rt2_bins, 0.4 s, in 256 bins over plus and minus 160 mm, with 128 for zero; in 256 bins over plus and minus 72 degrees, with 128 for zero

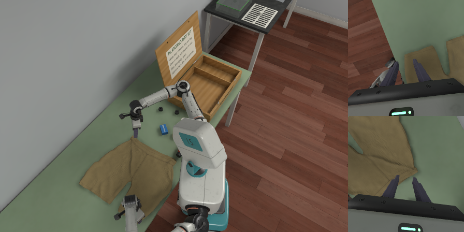R 475 -334 158, 12 7 -99, 33 -94 -3, 47. L 370 179 110, 2 2 -100, 81 -59 0, 51. Base. Camera 118 539 1621, 7 -58 -81, -99 -12 0

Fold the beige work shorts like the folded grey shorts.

0 110 142 147 123 129 150 161 122 131 105 127 129 148 153 128 128 128
